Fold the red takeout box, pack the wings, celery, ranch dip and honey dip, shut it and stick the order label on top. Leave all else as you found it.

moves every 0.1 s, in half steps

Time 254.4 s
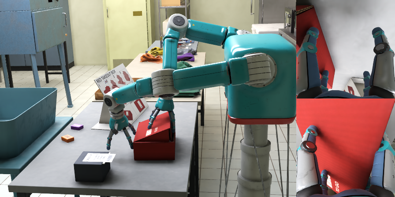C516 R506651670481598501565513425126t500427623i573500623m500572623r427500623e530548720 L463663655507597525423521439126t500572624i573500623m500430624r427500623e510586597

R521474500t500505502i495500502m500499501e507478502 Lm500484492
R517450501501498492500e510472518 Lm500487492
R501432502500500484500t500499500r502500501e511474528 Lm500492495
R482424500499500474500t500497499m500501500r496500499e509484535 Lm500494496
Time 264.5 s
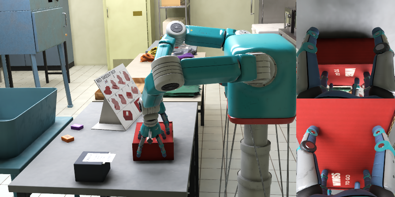C516 R499655670495600500570503428126t500428623i573500623m500573623r428500623e528557721 L496661631501594535426524437126t500572624i573500623m500428623r426500623e511568556

hold
Lm500502500
Ri499500500
Rm500499500 L502500499t500499500i498500500m500504501
L500470497497500500500t500490500i490500500m500512501r512500501
L496426495t500489500i488500500m500513501r513500501
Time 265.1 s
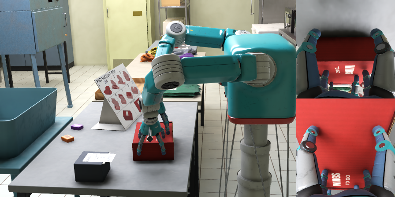C516 R499655670495600500570503428126t500428623i573500623m500573623r428500623e528557721 L495657631501594534427524436118t500566624i566500624m500435624r434500624e511566556

L473424478493500511500t500490499i489500499m500511499r510500499
L445458455486502527500t500493499i490500499m500510499r509500499e512454487
R502484499 L427484439482502534500t500494499i489500499m500511499r510500499e509468492
R501462502m500499501 L420492434482500534500t500494500i488500500m500512500r511500500e508480491
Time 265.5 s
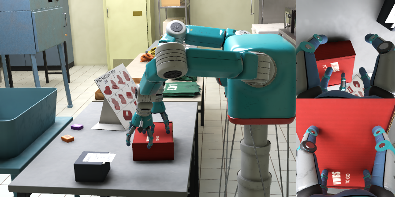C516 R499652670495600500569504428126t500428623i572500623m500572623r428500623e528557722 L482649620483595524423502436094t500556623i553500623m500448623r446500623e514557552

R501448502 L420494434483500536500t500494500i487500500m500513500r512500500
R503448500m500501500 L423496434481502537500t500493500i487500500m500513500r512500500
R502462499 L423496434480500535500t500492500i488500500m500512500r512500500
R502484499 L424496436480500535500t500491500i488500500m500510500r512500500
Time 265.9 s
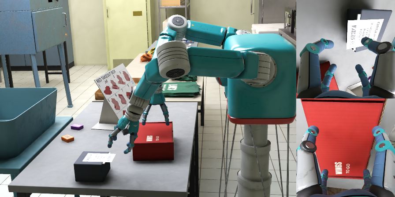C516 R499644670495600500570504428126t500428623i572500623m500572623r428500623e530551724 L464648605458590512426473438072t500548623i539500623m500463623r460500623e515556550

L445496455487500524500t500491500i495500500m500505500r507500500
L479498481493500511500t500490500i495500500m500504500r505500500
Lt500488500r504500500
L504496502t500496499i492500498m500508498r509500498
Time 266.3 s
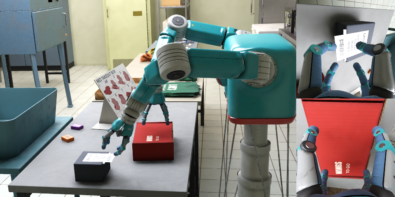C516 R499644670495600500570504428126t500428623i572500623m500573623r428500623e530550724 L459648601450587507429464440054t500535623i533500623m500468623r467500623e515557549

Lt500499500i499500500m500501500r501500500
Lt500497499i496500499m500504499r505500499
L503496500t500488497i487500496m500513496r513500495
L506496500t500497501i502500501m500498501r498500501
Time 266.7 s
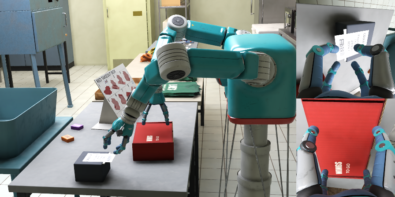C516 R499644670495600500569504428126t500428623i572500623m500573623r428500623e530550724 L459648601451587507429464440044t500531622i527500621m500473621r473500622e516557549

Lt500497500i496500499m500504499r504500499
L503496500t500504502i508500503m500492503r492500503
Li505500501m500494501
Lr494500501
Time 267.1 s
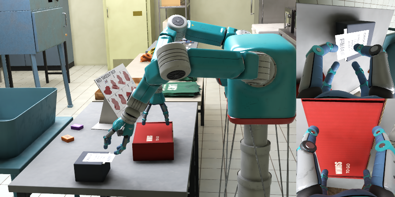C516 R499644670495600500570504428126t500428623i572500623m500573623r428500623e530550724 L459648601451587507429464440048t500531623i530500623m500470623r470500623e516557549

L500502500
L500524503
L498546504
L493548504
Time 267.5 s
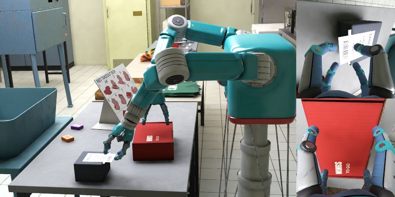C516 R499644670495600500570504428126t500428623i572500623m500573623r428500623e530550724 L458655602451587507428464440050t500531623i531500623m500468623r468500623e514561550

L485536505
L480516507
L477496504
L486480502
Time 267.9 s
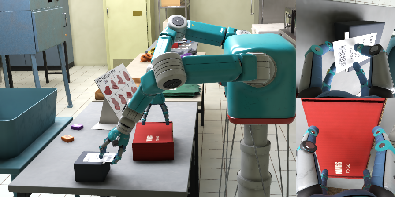C516 R499644670495600500570504428126t500428623i572500623m500573623r428500623e530550724 L454658603451587507428464440050t500531623i531500623m500468623r468500623e512565553

L496476501e501480504
L500484500
hold
hold
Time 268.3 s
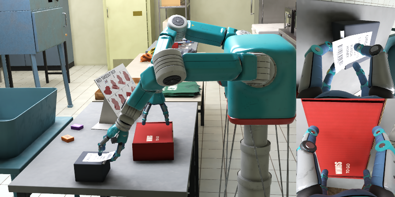C516 R499644670495600500570504428126t500428623i572500623m500573623r428500623e530551724 L453655603450587508429464440050t500531623i531500623m500468623r468500623e512562554

R500496503t500501500i499500500m500499500r501500500 L502496499t500499500r501500500
R494494521499500496500t500510500i490500500m500491500r510500500 Lt500494500i496500500m500504500r505500500
R488494539499500490500t500512500i488500500m500488500r512500500e502502527 L502492499
R486494546499500490500t500511500i488500500m500489500r511500500e502506530 Lt500494500i496500500m500504500r505500500
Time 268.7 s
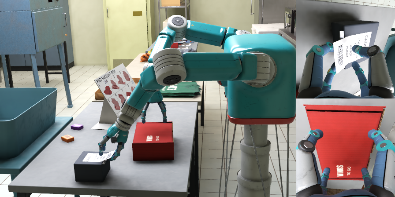C516 R497643676499600500570500428111t500438623i562500623m500563624r438500623e530551727 L453655603450587507429464440042t500526623i528500623m500471623r472500623e513562554

R485492547501500492500t500508500i489500500m500490500r511500500 L503492500t500494500i496500500m500504500r505500500
R486492546501500489500t500506500i488500500m500489500r511500500 Lt500495500i496500500m500504500r505500500
R484492546499500490500t500505500i488500500m500489500r511500500 L501492502t500494500i496500500m500504500r505500500
R485494547499502490500t500505500i489500500m500489500r511500500 L500492500t500495500i496500500m500504500r505500500
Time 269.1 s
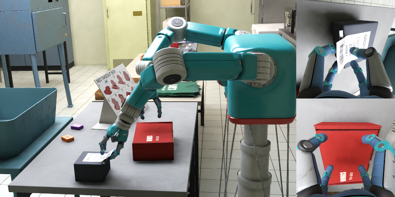C516 R494642686507600499569495428091t500446623i549500623m500551624r451500623e531554735 L453654603451587507428464440031t500520623i524500623m500475623r477500623e513561554

R485492547501500489500t500506500i488500500m500489500r512500500 L502492499t500495500i496500500m500504500r505500500
R485492547501500489500t500508500i488500500m500489500r512500500 L502492499t500495500i496500500m500504500r505500500
R486492546499500490500t500509500i488500500m500488500r512500500e503506516 L503492500t500495500i496500500m500504500r505500500
R485494547499500490500t500509500i495500500m500489500r505500500 L503492500t500494500i496500500m500504500r505500500
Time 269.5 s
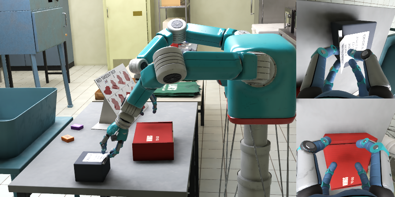C516 R491641696515599499569489428073t500454623i537500623m500540624r462500623e531556740 L453653603451587507429464440022t500514623i520500623m500479623r482500623e513561553

R484492546501500492500t500509500i495500500m500494500r505500500 L501492502t500494500i495500500m500504500r505500500
R485492544501500492500t500512500m500496500r504500500 L500494500t500494500i495500500m500504500r505500500
R487492543501502492500t500503499i492500498m500493498r508500498 L500492500t500494500i495500500m500505500r505500500
R492496528500502494500t500503500i499500500m500498500r502500500 L503492500t500494500i495500500m500505500r506500500
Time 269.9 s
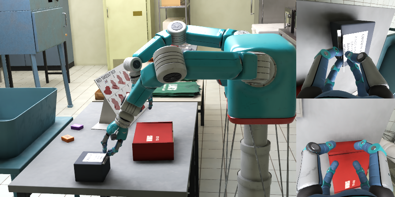C516 R487640707522598499567484427053t500464623i530500623m500531623r470500623e532559743 L453652603450587507429464440009t500506624i515500623m500484623r488500623e513560553

Rt500503499i496500499m500496499r504500499 L503494500i495500500m500505500r506500500
Rt500510498i491500497m500491497r509500497 Li495500500m500505500r506500499
Rt500501500i499500500m500499500r501500500 L502496499t500498499i494500500m500505500r507500499
Rt500500501i504500501m500504501r496500501 Li494500500m500505500r507500499
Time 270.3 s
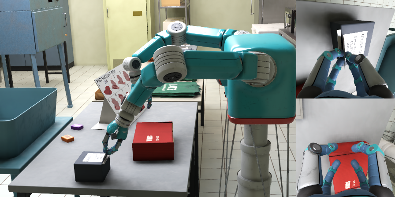C516 R487640707522597499567484427044t500469622i526500622m500526622r474500622e532560743 L453652603450587507429464440003t500505624i511500624m500489624r491500625e513560553

Rt500498501 Lt500496498i497500498m500502499r504500498
L500496500t500491495i490500494m500509495r511500493
L496484501t500486492i483500489m500516490r518500488
L488468502t500485491i483500489m500517489r519500487
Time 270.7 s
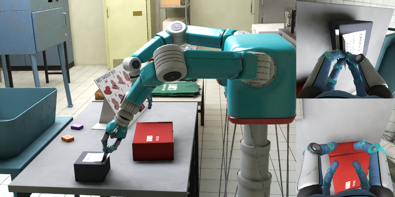C516 R487640707522597499567484427050t500468623i531500623m500531623r469500623e532560743 L452650603451587507428464440000t500504624i509500623m500492622r493500624e513559553

R503496500 L484460503i485500490m500514491r518500488
L483458504t500484490i483500489m500515490r520500487
L486458502t500488493i488500494m500509495r515500491
L487450500
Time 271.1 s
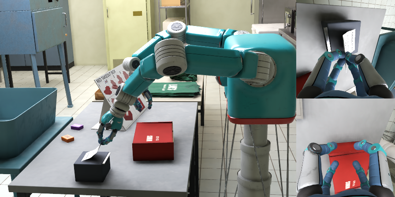C516 R487640707522597499567484427050t500468623i531500623m500532623r469500623e532560743 L449642604451587508428464440000t500504624i508500622m500493622r493500623e514555554

L488446502
L488446502t500487492i488501493
L488448502
L488450502
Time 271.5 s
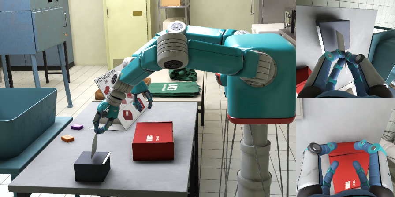C516 R487640707522597499567484427050t500468623i531500623m500532623r469500623e532560743 L445630604450587508429464440000t500504624i508500623m500492622r493500623e515550553

L496468501i489501493e504486502
L500488500i489501493e503490503
Li489501493
Li489502494m499509495
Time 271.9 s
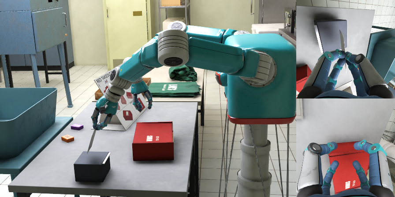C516 R487640707522597499567484427050t500468623i531500623m500532623r469500623e532560743 L445627604450587507429464440000t500504624i508500622m500492622r493500623e516547554

L507496505i489502494m499509495
L530496532500498500500i489502494m499509495
L553494562i489502494m499509495
L564492575500496500500i489502494m499508495
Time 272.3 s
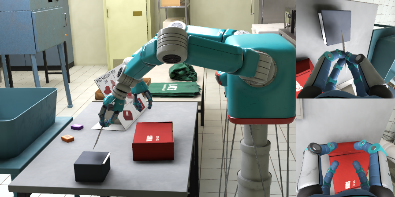C516 R487640707522597499567484427050t500468623i531500623m500532623r469500623e532560743 L451627611450587507429464439000t500504624i509500623m500492622r493500623e515546557

L565492573i489502494m499508495
L564492575500496500500i489502494m499508495e493482548
L564492575t500486492i489503494m499509496e494482555
L565494576500496500500i489503494m499508496e494488558
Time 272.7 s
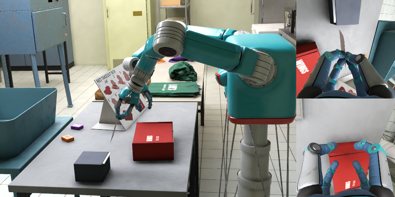C516 R487640707522597499567484427050t500468623i531500623m500532623r469500623e532560743 L466626630450587505431464437000t500504624i509500623m500492622r493500623e514542567

L565494576i489503494m499509496e494492561
L564494575500496500500i489503494m499509495e496492564
L565496573t500486491i489503494m499509495e499496567
L565498573502496499500i489503494m499508495e502498570
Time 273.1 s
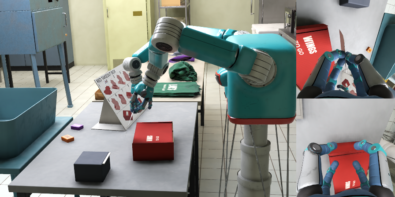C516 R487640707522597499567484427050t500468623i531500623m500532623r469500623e532560743 L480625646450587504433464435000t500504624i509500623m500492622r493500623e513540581

L564500575i489503494m499508495
L564504575500496500500i489503494m499508495
L564506575500496500500i489504494m499508495
L564510575500496500500i489504494m499508496
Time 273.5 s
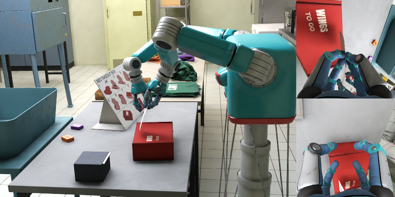C516 R487640707522597499567484427050t500468623i531500623m500532623r469500623e532560743 L494627663450587503435465433000t500504624i509500623m500492622r493500623e515542598

L560512567i489504494m499508496
L538506541i489504494m499508496
L513500512i489504494m499508496
Li490504494m499508496
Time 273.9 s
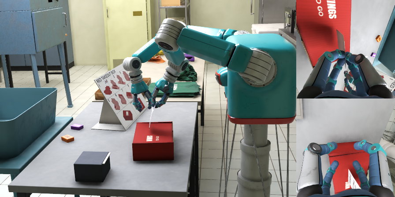C516 R487640707522597499567484427050t500468623i531500623m500532623r469500623e532560743 L500628670450587502435465432000t500504624i509500623m500492622r493500623e517544608

Li490504494m499508496
Li490504495m499508496
Lt499485491i490504495m499508496
L496506498i490504495m499508496
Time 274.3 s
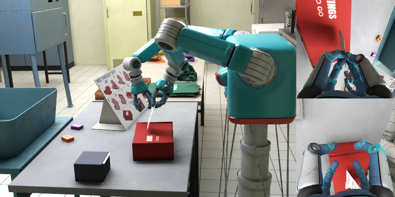C516 R487640707522597499567484427050t500468623i531500623m500532623r469500623e532560743 L500629670450587502435465432000t500504624i509500623m500492622r493500623e517544608

L484522500i490504495m499508496e498514507
L486534502500498503500i490505495m498508496
L501534502501498504500i490505495m498508496
L514534498500500506500t499485490i490505494m498511493r516500490
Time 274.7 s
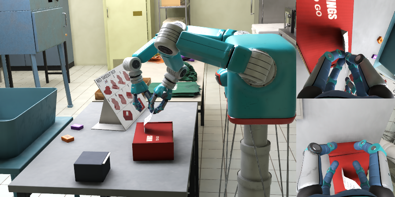C516 R487640707522597499567484427050t500468623i531500623m500532623r469500623e532560743 L498635670449586502437464432000t500504624i509500623m500491623r493500623e516548610

L520532499501500507500i488505493m498510494
R500498482 L523532499502500509500i490505494m498509495r515500491
R497502447 L524532498501500510500i490505494m498508495
R496506422500498503500e480512443 L524530498501500510500i490505494m498508495
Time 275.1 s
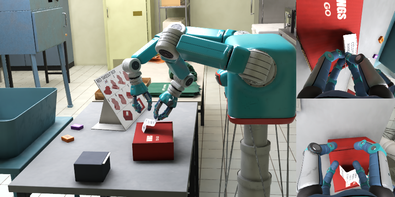C516 R486641699522598499567484428050t500468623i531500623m500532623r469500623e530561739 L503644670443582502439459432000t500504624i509500623m500492622r493500623e517553615

R498510415e482512436 L524532498501500510500i490505494m498508495
R502514416e488512437 L526532499499500511500i490505495m498508496
R506518418 L523532499499500511500i490505495m498508496e501542517
R509520418 L517522499501500507500i490505495m498508496e494542502
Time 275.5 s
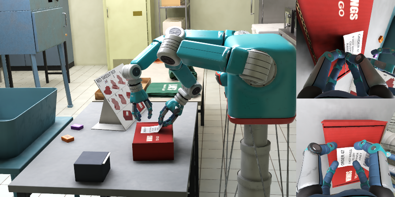C516 R487645681521598499568485428050t500468623i531500623m500532623r469500623e527564725 L507651670437577503442455432000t500504624i509500623m500492622r493500623e518560620

R511524420 L509510498501500504500i490505495m498508496
R511518438 Li490505495m498508496
R508506472 Li489505494m498509495r516500490
Li491505495m498509495r515500491
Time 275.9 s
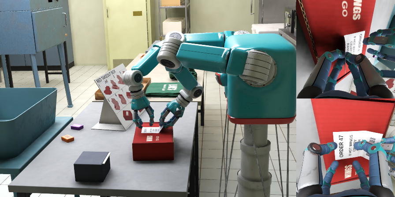C516 R488648671521598499568485428050t500468623i531500623m500532623r469500623e527568715 L508652670435576503443454432000t500504624i508500623m500491623r493500623e518563620

Li491505495m498509495
Li491505495m498509495
R506506500 Li491505495m498509495
R515522503 Li491505495m498509495
R517532504 Li491505495m498508495
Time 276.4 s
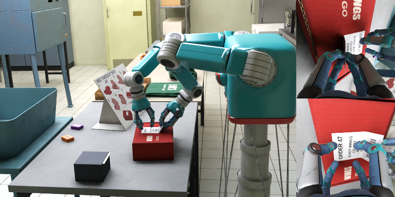C516 R489651671521598499568485428050t500468623i531500623m500532623r469500623e527569716 L508652670436576503443454432000t500504624i509500623m500491623r493500623e518562620

R510528502 Li491505495m498508495
R504518499 Li491505495m498508495
Li491505495m498509495
L500498500i491505495m498509495
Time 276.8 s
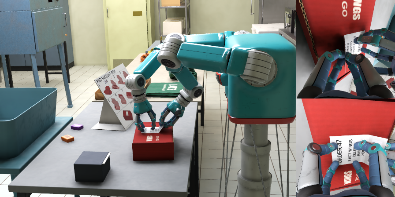C516 R490653671520598499568486428049t500469622i531500623m500532623r469500622e527570717 L508652670435576503443454432000t500504624i508500623m500491622r493500623e518563620

R506516500t500498501 Li491505495m498509495
Rt500498502r498500502 Li491505495m498509495
R506514500 Lt500492496i496503498m499504498r508500496
R506508500t500497502 Lt500501500i499500500m500501500r501500500
R506508500 Lt500502500i502500500m500499500r499500500
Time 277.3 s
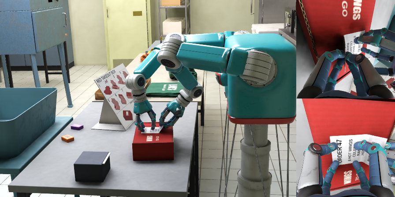C516 R490653671520598500568486428048t500470623i531500623m500532623r469500623e527570717 L508652670435576503443454432002t500505624i509500623m500490623r492500624e518563620

R506508500r497500502 Lt500502500i503500500m500497500r498500500
Rt500496501 L506496500500500497500t500503500i504500500m500496500r497500499
R506508500500500497500 L514494498499500493500t500509499i509500500m500491500r493500499
Rr496500501 L523490496498500488500t500515499i517500499m500483499r488500499
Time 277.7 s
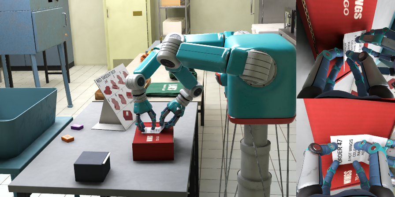C516 R490653671520598499567486428048t500470623i531500623m500532623r471500623e527570717 L509652670438579503441456432014t500512624i515500624m500484623r487500623e518562620

Rt500495502 L529488497498500486500i517500498m500483499
L533486498500500484500i514500498m500490500r493500500
Rt500493502r493500502 L538486499499500480500i509500498m500500501
Rt500492502 L543486498499500477500i506500499m500506501
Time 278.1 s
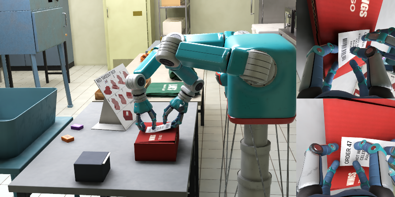C516 R490653671520598499567486428046t500472623i531500623m500532623r471500622e527570717 L515650670448586502436463432035t500522623i527500622m500473623r479500623e517561617

Rt500491502r492500502 L546488498500500476500
Rt500491502r491500502 L538488499499500480500i505500500
Rt500496501 L521492500i499500501
Rt500503499r490500503 Li492500501
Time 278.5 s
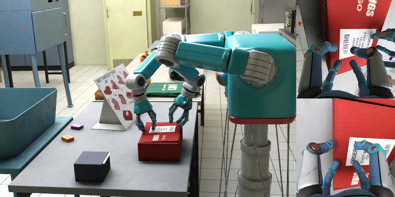C516 R490653671520598499568485428055t500463625i531500623m500532623r471500622e527570717 L522648669458591502433470433030t500522623i530500622m500478623r478500623e516560615

Rt500505499r489500503 Li491500501
hold
Rt500502499r488500503
Rr487500503 Li498500500
Rr486500503 L499500498
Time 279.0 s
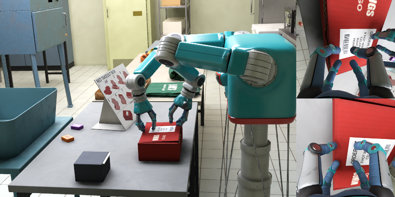C516 R490653671520598499568485428050t500468623i531500623m500532623r471500622e527570717 L522648669458591502433470432030t500522623i523500623m500478623r478500623e516560615

hold
Rr485500504
hold
Rr484500504
R501504502 L499494498500498500500t500504500i504500500m500496500r496500500
R501486502r483500503 L496466483502496496500t500510500i510500500m500490500r490500500
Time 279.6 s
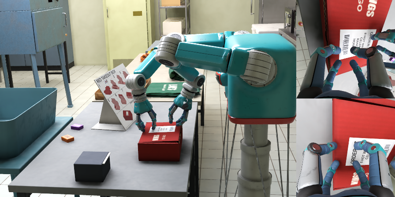C516 R491653671520598499568485428050t500468623i531500623m500532623r470500623e527570717 L521648669458591502433470432032t500523623i522500623m500478623r478500623e516560615

R503470500r483500503 L494442463505494493500
R510472497503502503500r496500500 L494452434505488490500
R522486495502504509500r509500498e502464509 L491472413505482485500e479476408
R535496494502506514500r512500498 L489484404506480482500e481482395
